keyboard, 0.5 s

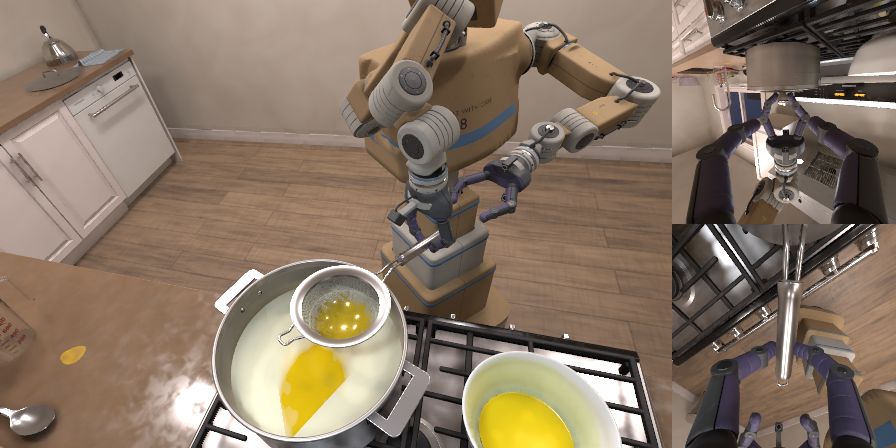R 104 532 485, 4 100 3, -60 0 80, 14, tips 0 -14 145, 0 16 146. L 197 517 556, -79 14 -60, 61 1 -79, 56, tips 0 36 146, 0 -36 146. Camera 1631, -9 69 72, 99 13 0

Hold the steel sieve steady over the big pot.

R> x14 L> a14 f5 s11
